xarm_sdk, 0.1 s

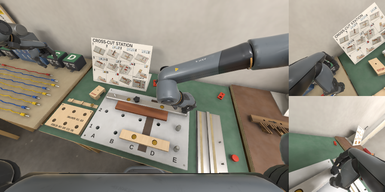R 430 -187 133, 7 -7 -99, 29 -95 9, 36, tips 17 19 124, 26 71 125, 6 71 124, -15 71 121. L 621 501 264, 0 -1 -100, -96 27 0, 28, tips 17 -16 123, 26 -77 125, 6 -44 75, -13 -40 66. Base. Head 0 53. Camera 125 1 623, 60 0 -80, 0 -100 0
right.set_servo_cartesian([429.6, -187.2, 133.4, 174.7, -2.5, 17.3])
right.set_gripper_position(316)
right.move_thumb(17.0, 19.2, 123.6)
right.move_index(25.8, 71.5, 124.8)
right.move_middle(5.6, 71.3, 124.4)
right.move_ring(-14.7, 71.1, 120.9)
left.set_servo_cartesian([620.6, 500.8, 264.0, -179.8, -0.5, -105.9])
left.set_gripper_position(252)
left.move_thumb(16.8, -15.5, 123.1)
left.move_index(26.3, -77.0, 124.7)
left.move_middle(5.6, -44.0, 75.1)
left.move_ring(-13.1, -40.4, 66.4)
base.move(0.0, 0.0, 0.0)
head.move(0.1, 53.0)

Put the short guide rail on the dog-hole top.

right.set_servo_cartesian([401.6, -238.9, 126.3, 176.2, -2.8, 5.2])
right.set_gripper_position(221)
right.move_thumb(18.0, 31.2, 121.6)
right.move_index(24.7, 64.5, 123.8)
right.move_middle(5.6, 67.3, 123.4)
right.move_ring(-14.9, 71.0, 120.9)
left.set_servo_cartesian([620.3, 500.4, 264.5, -179.8, -0.4, -105.9])
left.move_thumb(16.7, -15.3, 123.0)
left.move_index(26.5, -77.7, 125.1)
left.move_middle(5.6, -44.0, 74.8)
left.move_ring(-13.2, -40.4, 66.3)
base.move(-0.1, 0.0, 0.0)
head.move(0.2, 53.0)
